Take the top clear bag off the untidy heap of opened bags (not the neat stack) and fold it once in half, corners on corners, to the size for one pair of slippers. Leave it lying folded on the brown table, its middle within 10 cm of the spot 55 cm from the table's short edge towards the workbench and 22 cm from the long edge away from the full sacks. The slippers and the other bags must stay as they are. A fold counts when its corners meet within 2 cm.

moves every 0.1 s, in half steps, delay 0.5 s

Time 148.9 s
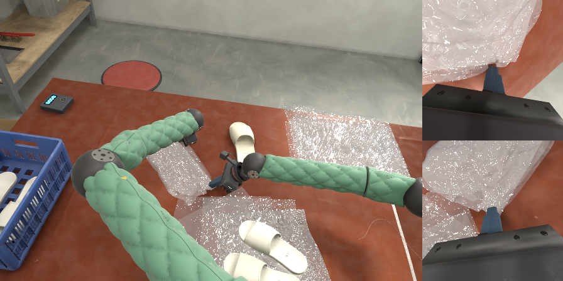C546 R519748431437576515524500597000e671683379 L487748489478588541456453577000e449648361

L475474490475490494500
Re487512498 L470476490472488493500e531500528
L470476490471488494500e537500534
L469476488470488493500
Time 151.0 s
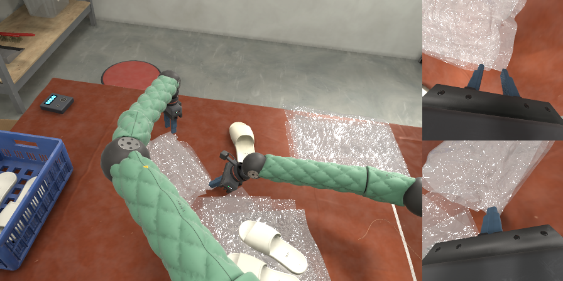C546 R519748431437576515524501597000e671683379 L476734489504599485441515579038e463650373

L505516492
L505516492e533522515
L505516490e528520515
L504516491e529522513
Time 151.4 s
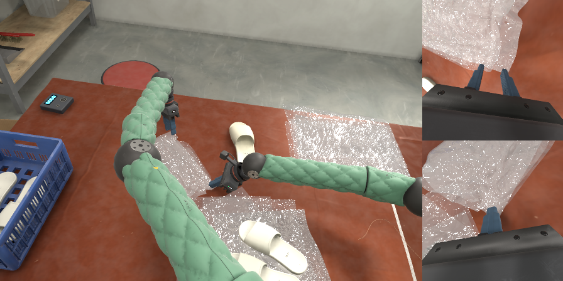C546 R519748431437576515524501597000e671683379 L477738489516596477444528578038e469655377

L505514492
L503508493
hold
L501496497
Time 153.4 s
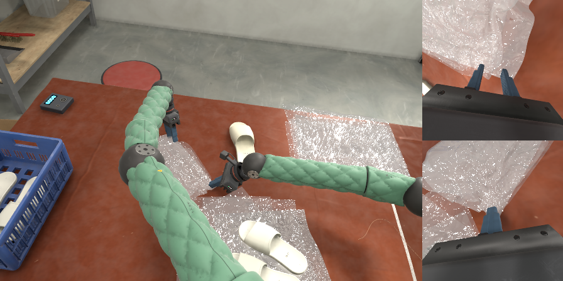C546 R519748431437576515524500597000e671682379 L478746487519595475444532577038e471659377

L501496497501500502490
L501496497500500500497
L501496497500500500494
hold
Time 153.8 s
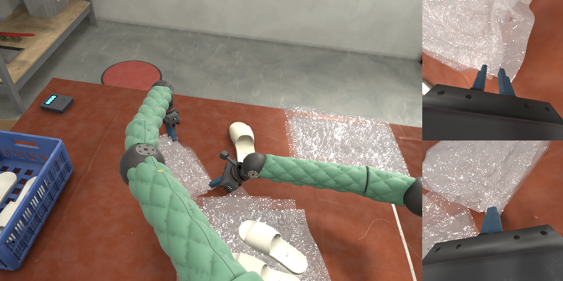C546 R519748431437576515524500597000e671682379 L478747487519595474444532577025e471660377

hold
hold
hold
hold
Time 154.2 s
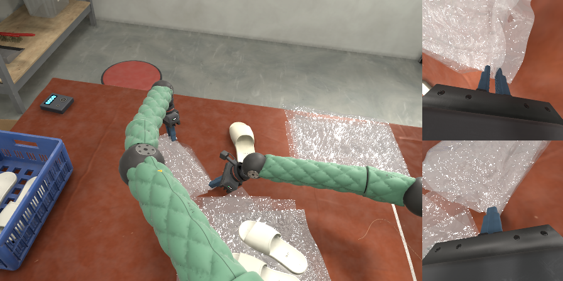C546 R519748431437576515524500597000e671682379 L478747487519595475444532577013e471660377

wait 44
L501496497502500499497
hold
L501496497500500500500
hold
L501496497500500500504
L501496497501500502495
hold
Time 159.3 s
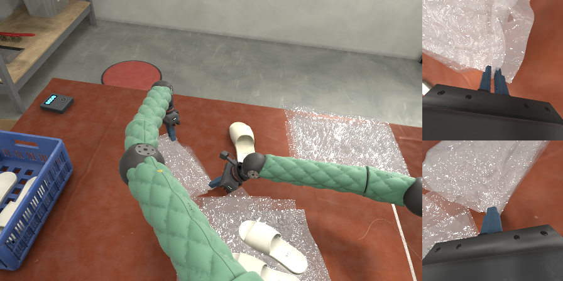C546 R519748431437576515524500597000e671682379 L478747487519595475444531577009e471660377

hold
hold
hold
L498496501
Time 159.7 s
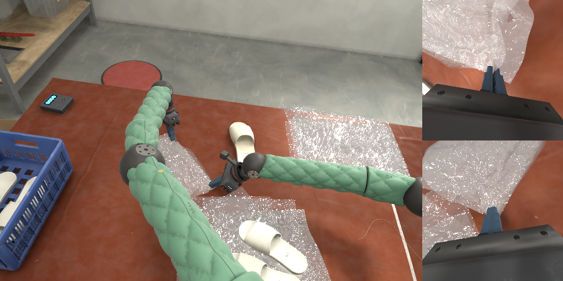C546 R519748431437576515524500597000e671682379 L478747487519595475444532577003e471660377

L494496506
L494496509
L494494509
L495494508
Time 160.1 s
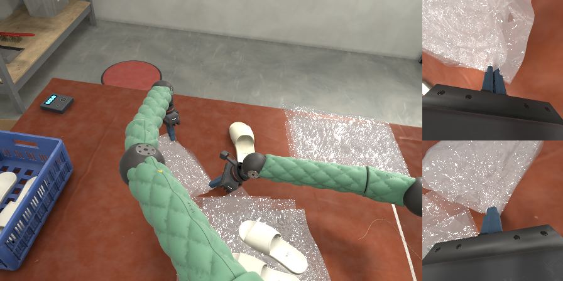C546 R519748431437576515524500597000e671682379 L478747487519595475444531577002e471660377

L494494506500500500500
hold
hold
hold
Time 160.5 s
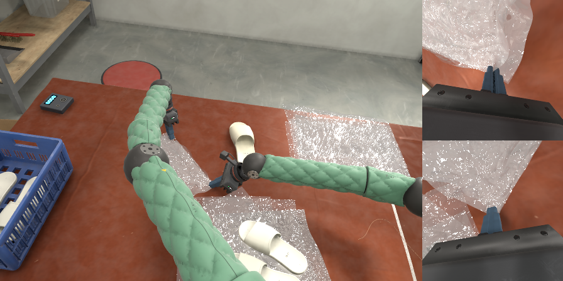C546 R519748431437576515524500597000e671683379 L477747489519595475444531577002e473661379

hold
hold
hold
L503496498
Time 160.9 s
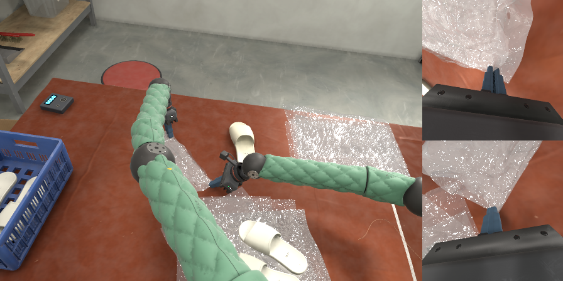C546 R519748431437576515524500597000e671682379 L476747490519595475444532577002e477661381

hold
hold
hold
hold
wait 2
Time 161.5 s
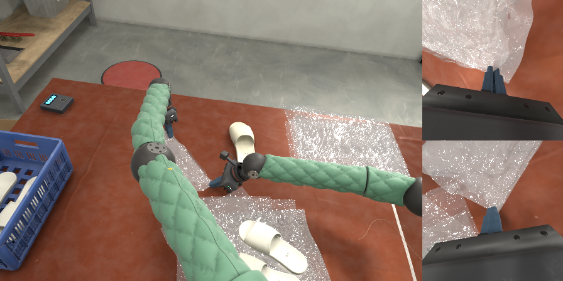C546 R519748431437576515524500597000e671682379 L476747491519595475444532577002e477662381

hold
R511478498501486497514
R517454501501470494527
R509456511501464494500
R493474519500464496533
R486484523500464496500
R487486524500464496517
R489486523500462496500 L501494494
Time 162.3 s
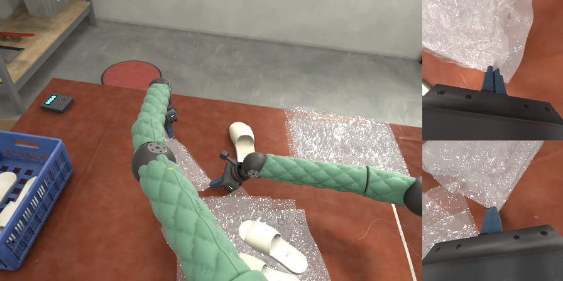C546 R520747430437577513520500598000e671682379 L476747491519595475444532577002e478662381

R488488522500464496506
R484494519501468494500
R482502513504472495507e407490494
R483504510504474495500e405490490
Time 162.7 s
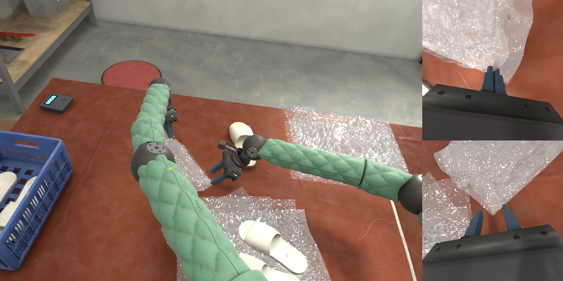C546 R519741435439579496493500600043e665681380 L476747491519595475444531577002e477661381

R482504513504474495506
R481506512503474493500
R482504509503476493500
R490500504504486495500
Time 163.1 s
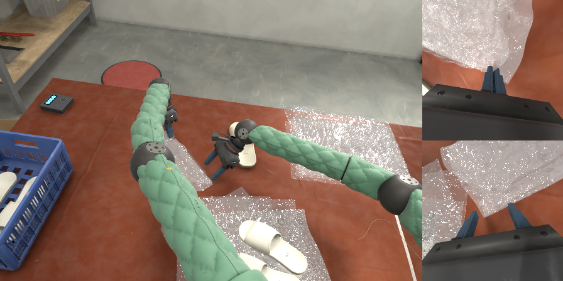C546 R516739440445581479466501594066e650681379 L476747491519595475444531577002e477661381

R502496499503496498500
hold
L504494495
hold
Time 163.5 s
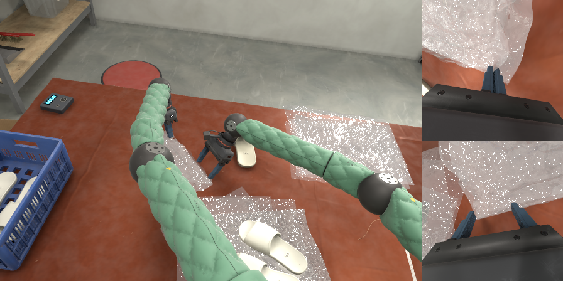C546 R512741443454583470447501585079e633678376 L476747491519595475444531577002e477661381

L501496494
R502496496
hold
R502498496500500500496 L501494494
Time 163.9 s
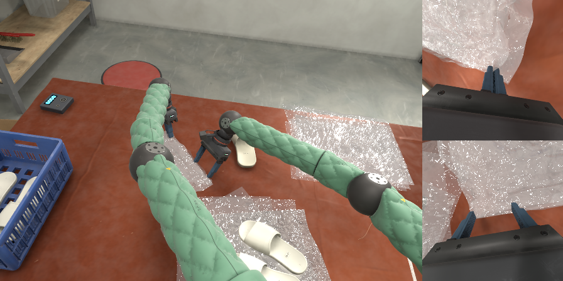C546 R510742444457585468441500581079e626677375 L476746491519595475444531577002e477661381

R496504493499500503500
R488510488496500505493
R486516485496500505500
R487518482497500507500
R494516490
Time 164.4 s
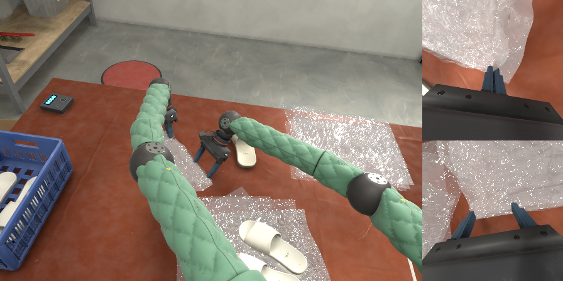C546 R510742444457585469441500581079e626677375 L476747491519595475444532577002e477661381

R500510496e456500485
R501508494500500500497e458494486 L502494496
R504506495500500500509e460502485
Re459510483
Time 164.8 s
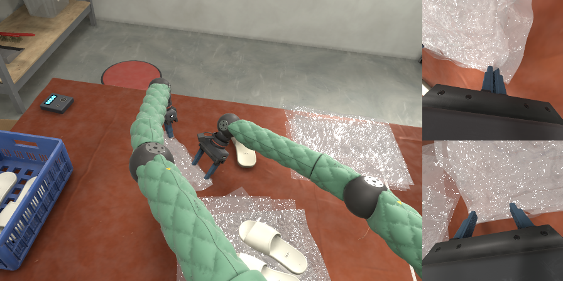C546 R508744442455583467441501581072e624679373 L476747491519595475444531577002e477661381

R504506495
hold
hold
hold
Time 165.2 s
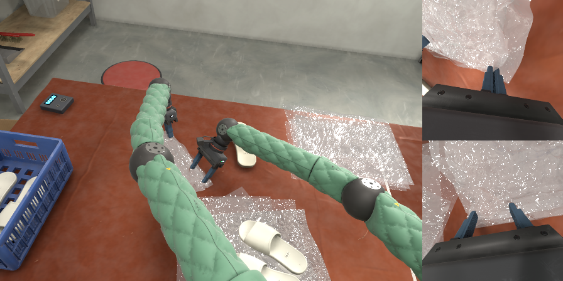C546 R506748441453582466441500581070e623680373 L476746491519595475444532577002e477661381

hold
hold
hold
hold
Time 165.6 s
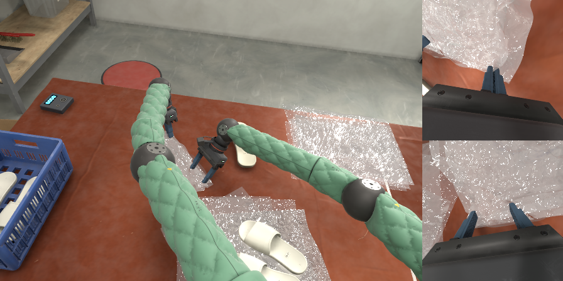C546 R506748441453581466441500581071e623680373 L476746491519595475444532577002e477662381

hold
hold
L501496494500500500514
L501494494500500500508
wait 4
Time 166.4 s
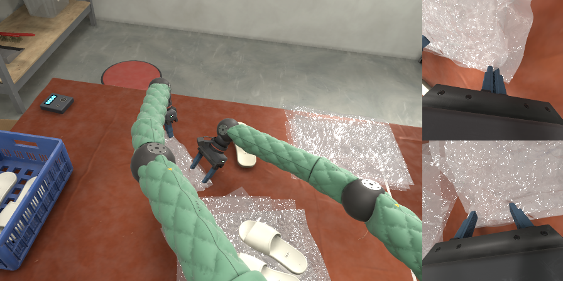C546 R506748441453581466441500581071e623681373 L476747491519595475444532577002e477662381

L502494496500500500510
hold
hold
hold
L501494494501500502511
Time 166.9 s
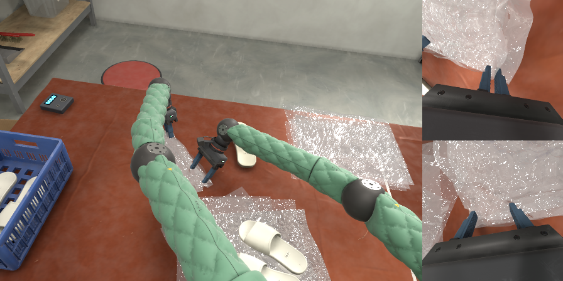C546 R506748441453581466441500581071e623681373 L476746491519595475444532577010e477662381

hold
L501492494
L498478497506500506500
L496462498512502512500
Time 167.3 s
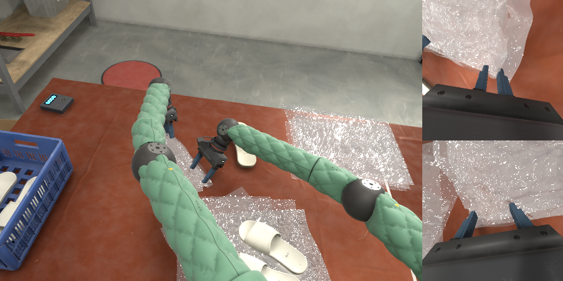C546 R506748441453581466441500581071e623681373 L476746491519595475444532577020e478662381

L495452496513502513500e482472494
L496458498512500512500
L499472498507500507500
L501490497502500503500
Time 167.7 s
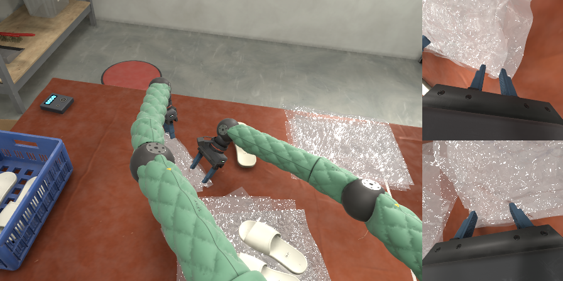C546 R506748441453581466441500581071e623681373 L476746491518595475444531577031e477661381

hold
hold
hold
hold
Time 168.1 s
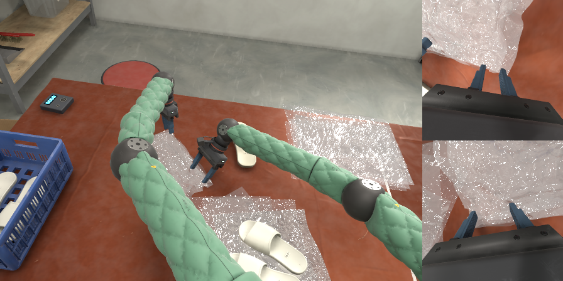C546 R506748441453581466441500581071e623681373 L474737491509598484442518580031e467653376

L501494494
hold
hold
hold
L501496497
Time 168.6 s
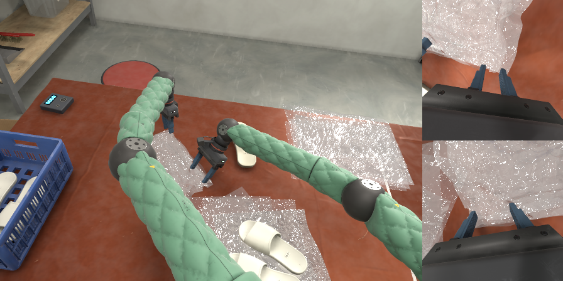C546 R506748441453581466441500581071e623681373 L474737491508598484442518580031e467652375

hold
hold
hold
hold
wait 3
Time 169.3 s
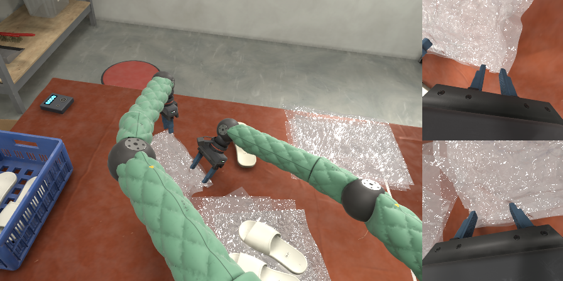C546 R506748441453581466441500581071e623681373 L474737490508598484442518580031e466652375

hold
hold
hold
hold
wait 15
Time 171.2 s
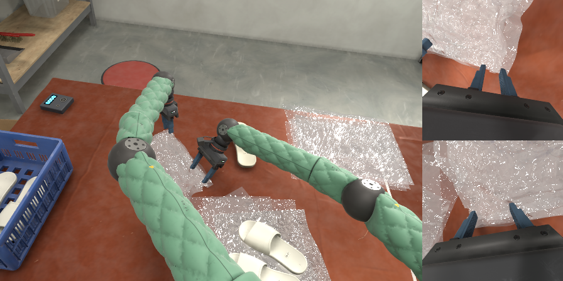C546 R506748441453581466441500581071e623681373 L474737490508598484442518580031e466652375

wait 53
L510496505495502515510
L518496515489502528520
L525494518488502533500
R505504497 L521494515488504533510
L514498508491504531500
R504504495 L508502502496504531500
L506504501498504532500
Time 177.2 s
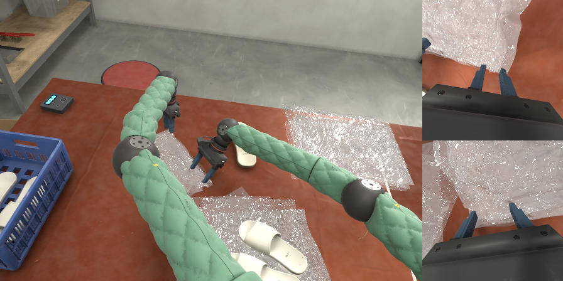C546 R506748441453581466441500581071e623681373 L476737492501598481442516580032e469652377

R501504494 L507504503497504530505
L506504501497504530500e581528532
R504504495 L506504501497504530500
L508502502498504532500
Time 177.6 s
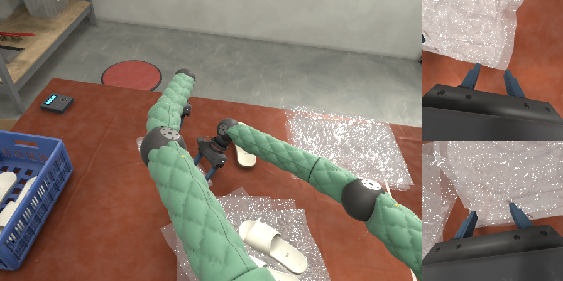C546 R506748441453581466441500581071e623681373 L478738495478594474440508580053e484652385

L506504499496502528500
L503498498499502517500
L502496496500502504503
hold
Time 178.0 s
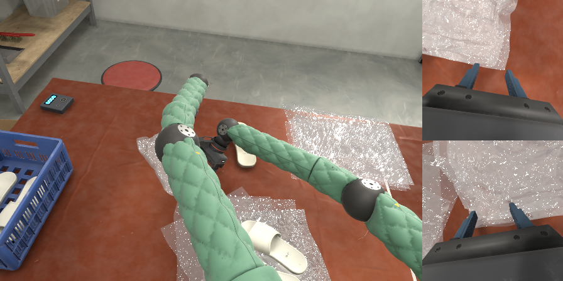C546 R506748441453581466441500581071e623680373 L479739496456586472442497581058e492652389

hold
hold
hold
hold
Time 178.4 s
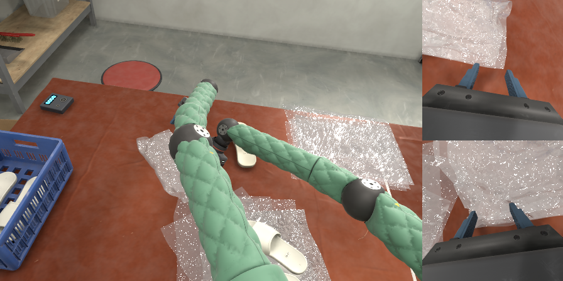C546 R506748441453581466441500581071e622680373 L480741497443577472445489583058e501654392

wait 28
L499494494510500489508
L495490491520502479516
L491486489523504472500
R501504494 L495488489523504472509
L495486491524502471500
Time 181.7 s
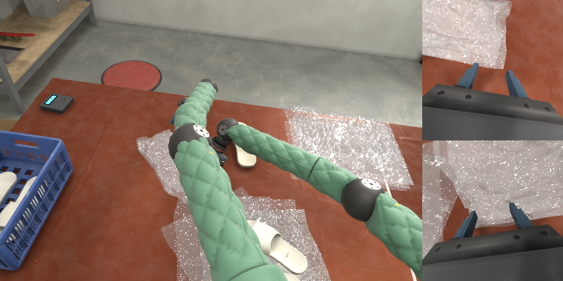C546 R506748441453581466441500581071e622680373 L480741497443577472445489583061e501654392

R504504495 L496490490523502469500e437498466
L494502490521502469500
L491512489519502470505
R504504495 L488518488519502470500
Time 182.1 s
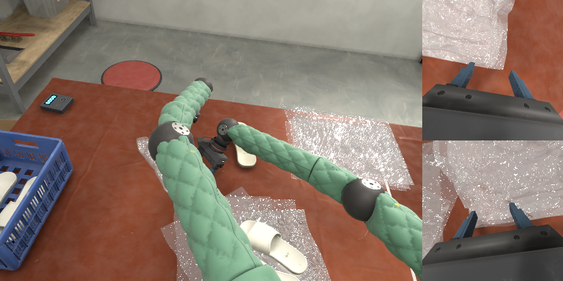C546 R506748441453581466441500581071e623680373 L479740496453587482445487582077e486648387

L491518489517502471500
L493516493510502482500
L498518497
L502516499502500499500
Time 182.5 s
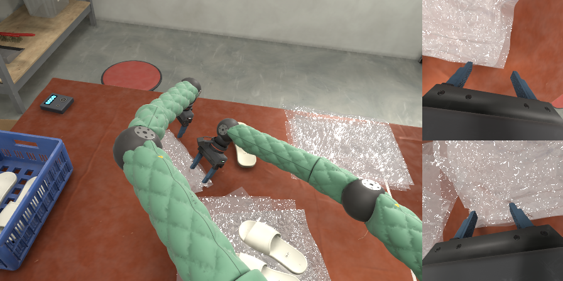C546 R506748441453581466441500581071e623681373 L478739494474596499443485581086e468645376

L500514500
L495508503
L491502508
L490500511
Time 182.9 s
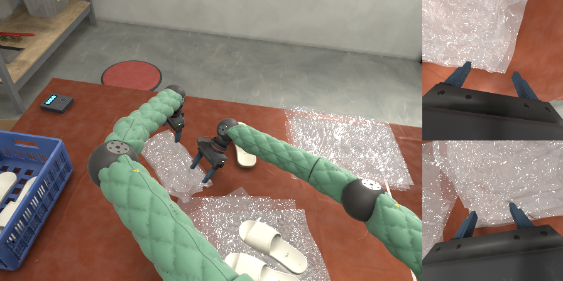C546 R506748441453581466441500581071e623681373 L476744493492599511442487580091e457648368

L491500512
L491498512
L491498512
hold
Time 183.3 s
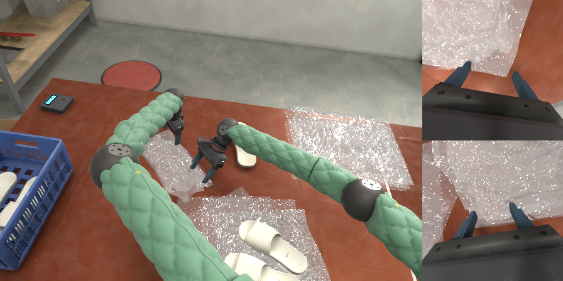C546 R506748441453581466441500581071e623681373 L476747493493599511442487580091e458651368

L498498501
hold
hold
L501488494e515506512
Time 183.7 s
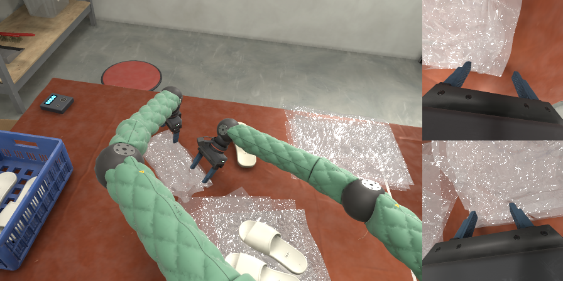C546 R506748441453581466441500581071e623681373 L473747496493599510442487580091e460652370

L504476488e505496504
L505470485e500498500
L502470480e497500499
L499480468e488500491
Re460504485 L494488456e477500481
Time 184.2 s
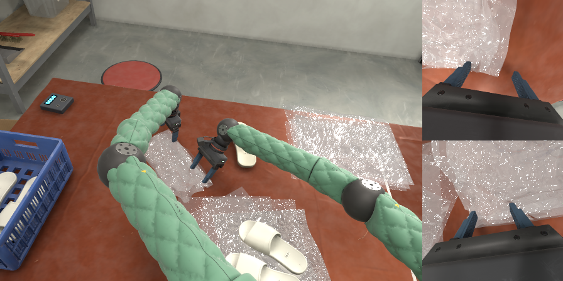C546 R506748441453581466441500581071e623681373 L473747497493599511442487580091e461652371

L495500468
L498508489
L502516499
L500514500
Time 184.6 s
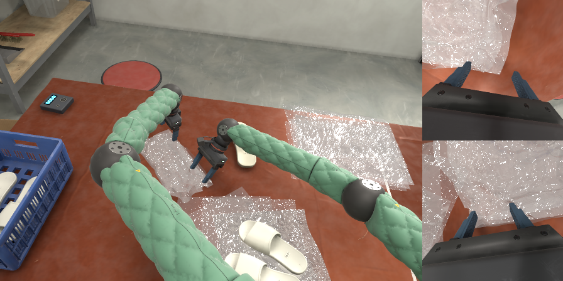C546 R506748441453581466441500581071e623681373 L473743494492599511442486580091e457648368

L501514497
L499512498
L496506505
L494500509
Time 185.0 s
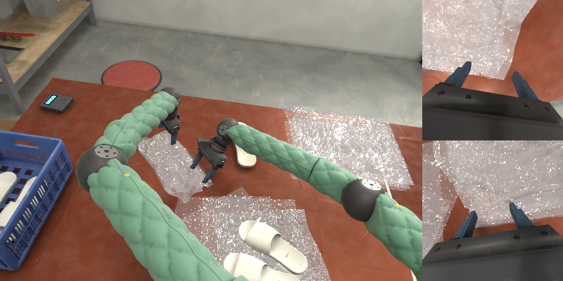C546 R507748441453581466441500581071e623681373 L472743489492599512442486580091e452647364

L491500512
L490500511
L494500506
hold
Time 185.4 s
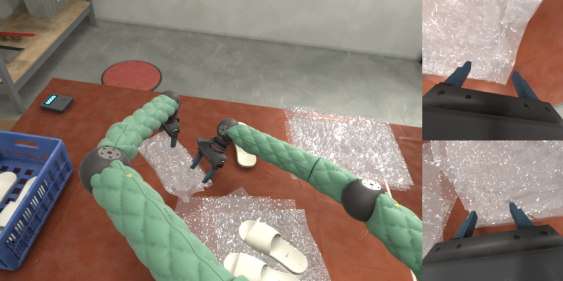C546 R506748441453581466441500581071e623681373 L472747489492599511442486580091e453649364

hold
hold
hold
hold
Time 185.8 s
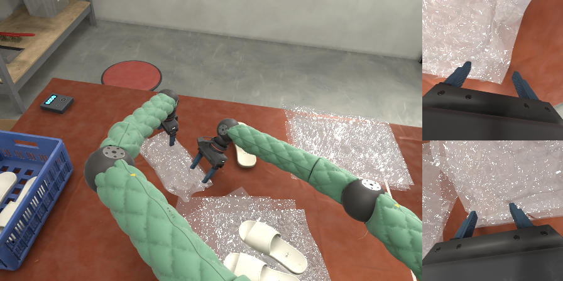C546 R506748441453581466441500581071e623681373 L470747491493599511442487580091e455650366

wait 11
L498498504
L495498508
L495498510
L495498510
L495498510
L493498511
L491498512
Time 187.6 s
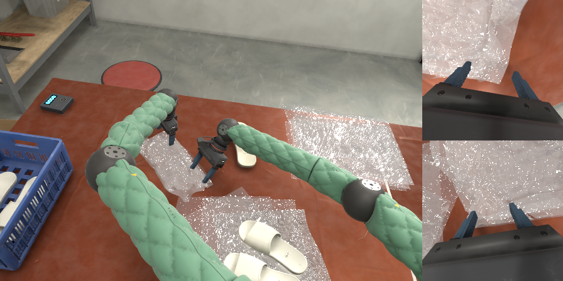C546 R506748441453581466441500581071e623681373 L470747492493599511442487580091e456651367

L491498515
L492498517
L492498517
L492498517e542520530
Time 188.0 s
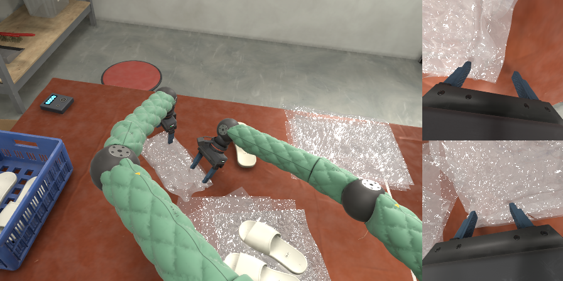C546 R506748441453581466441500581071e623681373 L468747495493599511442487580091e458652368

L492498514
L495496508
L498498501
hold
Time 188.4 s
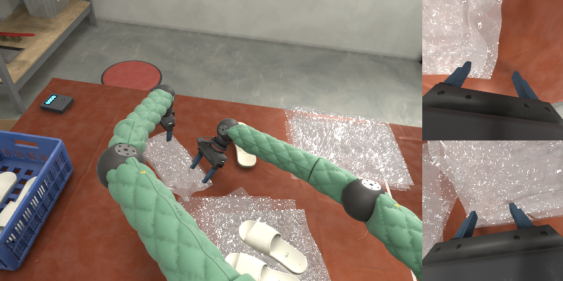C546 R506748441453581466441500581071e623681373 L466747498493599510442487580091e461653371

hold
hold
L502500499
L502502499
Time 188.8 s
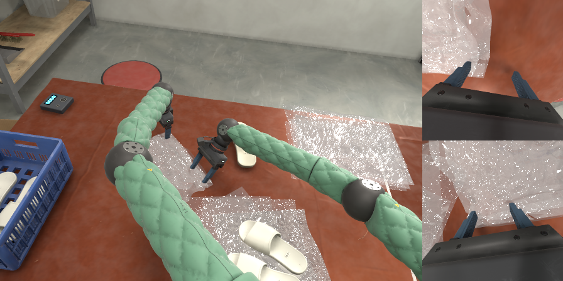C546 R506748441453581466441500581071e623681373 L465747501493599511442487580091e464654373

L501502502
L499502503
L499502506
L499502506
L499502506
L499502506
